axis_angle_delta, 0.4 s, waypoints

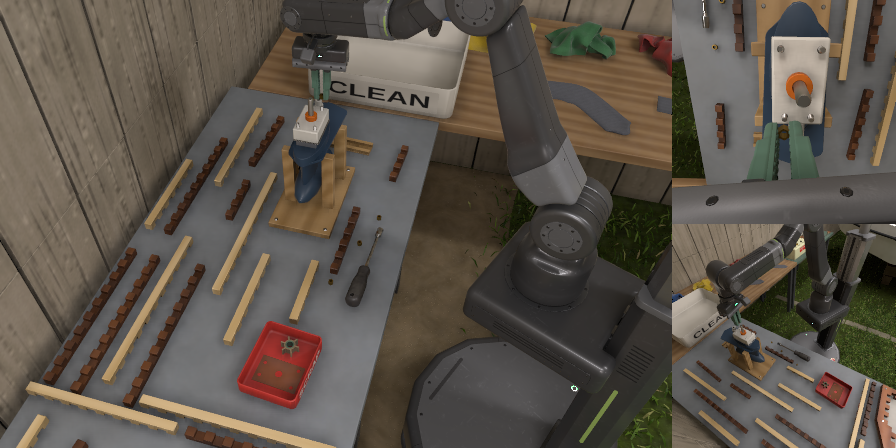R 635 21 293, -1 0 -100, 86 50 -1, 9. Base. Camera -104 866 1115, 43 -52 -74, -77 -64 0

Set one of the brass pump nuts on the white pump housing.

position: -0.1 0.0 -1.4; rotation: 0.07 -0.41 -0.91 0.2; gripper: 0.0
